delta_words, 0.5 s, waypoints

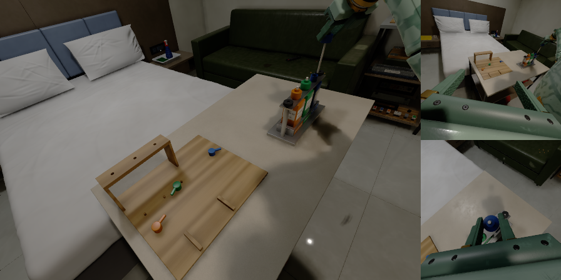R 349 204 673, -15 78 61, 97 0 24, 32. L -18 84 -228, -25 35 90, 97 6 25, 110. Base. Camera 509, -8 67 74, 99 12 0

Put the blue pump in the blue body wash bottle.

R down 40 away 10 tipaway 0 close 32 L left 1 B500500500
